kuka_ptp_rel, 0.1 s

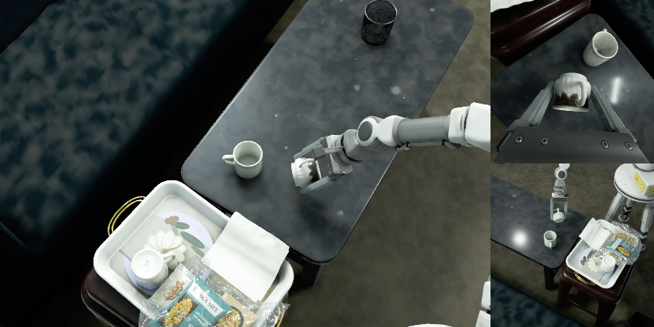R joints 30 69 37 96 -7 18 80, 561 101 74, 17 51 -84, 98 -3 18, 69. Torso joints 31. Camera 19 337 1268, 44 -8 -89, -20 -98 -1

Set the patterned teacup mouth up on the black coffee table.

PTP_REL {A1 -1.66, A2 -0.77, A3 -1.24, A4 -1.20, A5 -0.46, A6 0.70, A7 0.26}
GRIP(59.4)
